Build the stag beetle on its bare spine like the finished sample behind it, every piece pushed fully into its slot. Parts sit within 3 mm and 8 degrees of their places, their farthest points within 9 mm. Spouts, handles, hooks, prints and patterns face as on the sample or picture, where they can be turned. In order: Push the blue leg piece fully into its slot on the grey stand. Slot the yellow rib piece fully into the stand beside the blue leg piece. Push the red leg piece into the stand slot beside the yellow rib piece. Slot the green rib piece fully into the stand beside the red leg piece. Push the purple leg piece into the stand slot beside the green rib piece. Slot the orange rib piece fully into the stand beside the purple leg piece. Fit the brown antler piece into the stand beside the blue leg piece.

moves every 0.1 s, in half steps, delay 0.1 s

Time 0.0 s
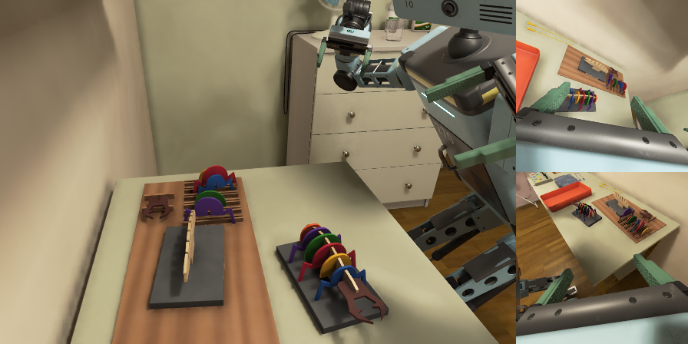C529 R556564511470560425405487527110e585590600 L562549367415549518495459591110e640584325

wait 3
L498502498502498500500
L495504497506498497500
L495506497508498497500e494506501
L495508495508498497500
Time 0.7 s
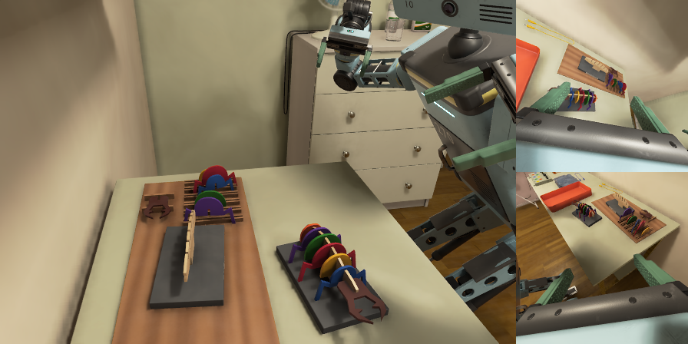C529 R556564511470560425405487527110e585590600 L561549367415550518494457590110e640584325

L493510495510496497500e488508504
L491510495511496494500e486510502
L489512496513496494500e484512502
L487514494513494492500e484514500
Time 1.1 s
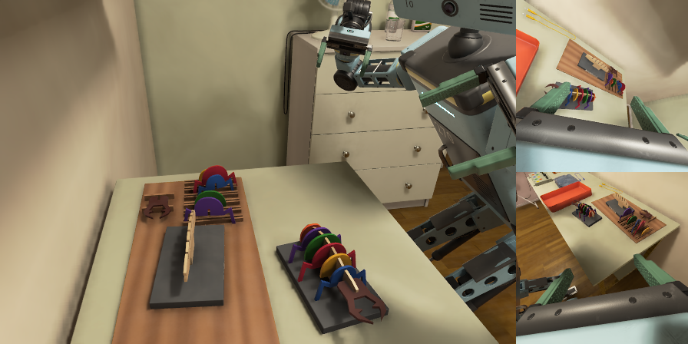C529 R556564511470560425405487527110e586590600 L559551366416551520490450586110e637586325

L485514496515494492500e480508503
L484516498517494491500e482512503
L482518499517494491500e482516503
L480520499517494489500e474514504
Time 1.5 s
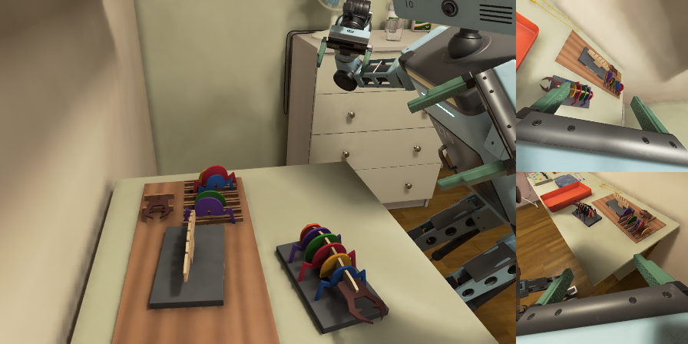C529 R556564511470560425405487527110e585590600 L556555365419554522483441579110e634589326

L478520503519494489500e471512506
L477520508518494487500e470512504
L475520510518494487500e465510507
L474520512518494485500e461510508
